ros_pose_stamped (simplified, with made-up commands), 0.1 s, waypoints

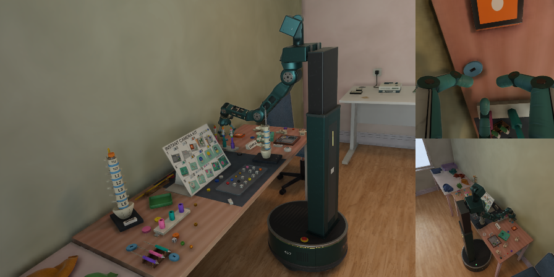R 625 22 48, 0 0 -100, -86 51 0, 46, tips 0 -31 136, 27 16 136, -27 16 136. Base. Camera -843 1730 841, 66 -68 -33, -74 -66 -12
pose: {position: {x: 0.6251, y: 0.0224, z: 0.0482}, orientation: {x: -0.497, y: 0.868, z: 0.000, w: 0.001}}
gripper: {position: 0.0460}
thumb: {thumb_x: 0.0000, thumb_y: -0.0314, thumb_z: 0.1363}
index: {index_x: 0.0272, index_y: 0.0157, index_z: 0.1364}
middle: {middle_x: -0.0270, middle_y: 0.0156, middle_z: 0.1360}
base: {forward: 0.0000, left: 0.0000, turn_left: 0.000}

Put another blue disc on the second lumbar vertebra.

pose: {position: {x: 0.6296, y: 0.0155, z: 0.0451}, orientation: {x: -0.497, y: 0.868, z: 0.000, w: 0.002}}
index: {index_x: 0.0271, index_y: 0.0155, index_z: 0.1361}
middle: {middle_x: -0.0273, middle_y: 0.0156, middle_z: 0.1361}
base: {forward: -0.0001, left: 0.0000, turn_left: 0.000}
